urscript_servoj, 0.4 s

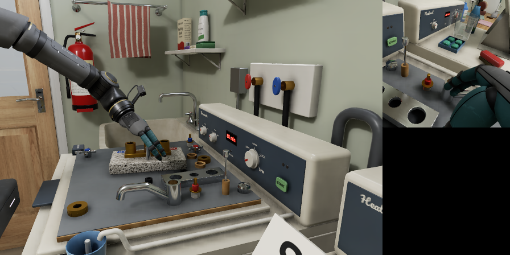R joints -5 18 16 108 -64 57 156, 538 27 112, 53 3 -85, 5 -100 0, 72, tips 13 -3 104, 18 82 105, 4 82 105. Torso joints 578. Base. Camera 414 -615 335, 31 92 -25, 95 -32 0
servoj([-0.0890, 0.3123, 0.2758, 1.8869, -1.1117, 0.9950, 2.7199])
rq_move(28)
set_thumb([0.013, -0.003, 0.104])
set_index([0.018, 0.082, 0.105])
set_middle([0.004, 0.082, 0.105])
set_torso([0.578])
set_base([0.000, 0.000, 0.0000])

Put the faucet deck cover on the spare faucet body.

servoj([-0.0852, 0.4948, 0.2327, 1.7479, -1.1338, 1.0013, 2.7376])
rq_move(27)
set_middle([0.003, 0.082, 0.105])
